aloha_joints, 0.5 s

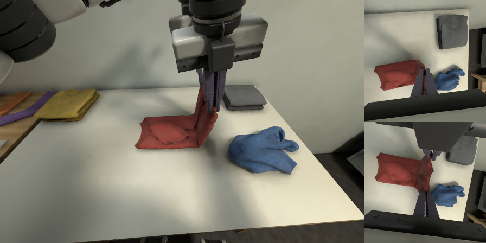R joints 131 16 -101 97 -61 94 -111, 405 -57 173, 14 -15 -98, 11 -98 17, 4. L joints 114 1 -94 52 -61 93 59, 524 -44 173, -2 -21 -98, 11 -97 21, 6. Torso joints 206. Base. Head 3 46. Camera 151 4 376, 70 3 -72, 5 -100 0
[1.988, 0.024, -1.635, 0.901, -1.058, 1.627, 1.031, 0.05, 2.280, 0.274, -1.759, 1.685, -1.065, 1.645, -1.935, 0.03, 0.206, 0.000, 0.000, 0.000, 0.050, 0.798]

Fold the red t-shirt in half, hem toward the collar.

[1.971, 0.262, -1.640, 1.163, -1.067, 1.584, 1.045, 0.05, 2.269, 0.084, -1.757, 1.590, -1.061, 1.590, -1.855, 0.00, 0.205, 0.000, 0.000, 0.000, 0.049, 0.798]
